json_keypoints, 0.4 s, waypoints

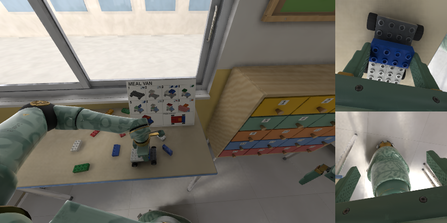R 295 -440 202, -16 1 -99, -76 -64 12, 110. L 383 172 60, 0 0 -100, -95 -30 0, 62. Base. Camera 161 16 614, 68 14 -72, 20 -98 0
{"right": {"points": [314.1, -441.0, 320.0, 344.9, -398.9, 194.0, 245.8, -481.7, 209.1]}, "left": {"points": [382.9, 171.7, 180.1, 344.1, 159.4, 60.0, 422.6, 183.9, 60.2]}, "base": [0.0, 0.0, 0.000]}

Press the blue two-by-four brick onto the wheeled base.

{"right": {"points": [314.1, -441.3, 320.1, 344.9, -399.2, 194.0, 245.8, -482.0, 209.1]}, "left": {"points": [383.2, 172.5, 169.3, 349.2, 161.9, 49.2, 418.5, 182.8, 49.5]}, "base": [-0.1, -0.1, 0.000]}
